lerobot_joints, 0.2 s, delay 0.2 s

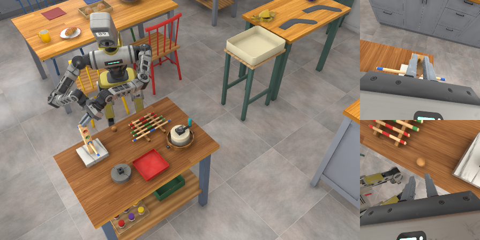R joints 36 45 -25 124 -102 95 -8, 392 -148 910, 16 48 -86, 89 -45 -8, 24. L joints 86 -11 -63 49 -100 52 -14, 578 -228 1060, 33 -78 -54, -92 -39 0, 14. Torso joints 345. Base. Camera 1860 61 2349, -66 14 -73, 24 97 -3
{"right_j1.pos": 35.7, "right_j2.pos": 44.6, "right_j3.pos": -24.9, "right_j4.pos": 124.1, "right_j5.pos": -102.2, "right_j6.pos": 95.2, "right_j7.pos": -7.6, "right_grip.pos": 21, "left_j1.pos": 86.2, "left_j2.pos": -10.6, "left_j3.pos": -62.8, "left_j4.pos": 49.4, "left_j5.pos": -99.7, "left_j6.pos": 52.0, "left_j7.pos": -13.7, "left_grip.pos": 13, "t1.pos": 345.1, "forward.pos": 0.0, "left.pos": 0.0, "turn_left.pos": 0.0}

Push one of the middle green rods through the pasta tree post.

{"right_j1.pos": 38.7, "right_j2.pos": 37.3, "right_j3.pos": -34.9, "right_j4.pos": 125.0, "right_j5.pos": -106.5, "right_j6.pos": 94.7, "right_j7.pos": -17.5, "right_grip.pos": 21, "left_j1.pos": 86.0, "left_j2.pos": -11.3, "left_j3.pos": -63.2, "left_j4.pos": 47.8, "left_j5.pos": -99.5, "left_j6.pos": 52.7, "left_j7.pos": -14.5, "left_grip.pos": 13, "t1.pos": 344.6, "forward.pos": 0.0, "left.pos": 0.0, "turn_left.pos": 0.0}
